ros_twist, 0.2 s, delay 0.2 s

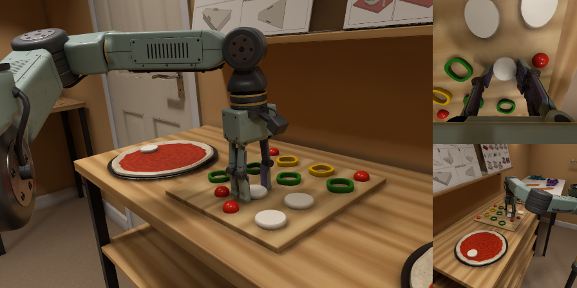R 618 148 33, 0 0 -100, -98 -19 0, 47. Base. Camera 344 -388 300, 35 89 -29, 92 -38 -8

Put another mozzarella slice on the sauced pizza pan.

twist: {linear: {x: 0.001, y: 0.000, z: 0.067}, angular: {x: 0.00, y: 0.00, z: 0.00}}
gripper: {position: 0.045}
cmd_vel: {linear: {x: 0.000, y: 0.000}, angular: {z: 0.00}}
